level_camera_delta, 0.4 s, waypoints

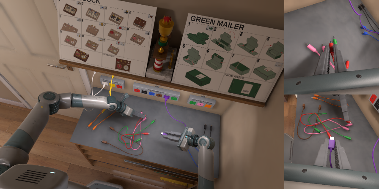R 196 1151 422, -69 61 38, 49 1 87, 17. L 55 1219 578, 75 66 0, 50 -57 -65, 11. Base. Camera 1285, 4 85 52, 100 -4 0

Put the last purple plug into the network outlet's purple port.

R522434565499556500483 L500500500500500500489 B500500500
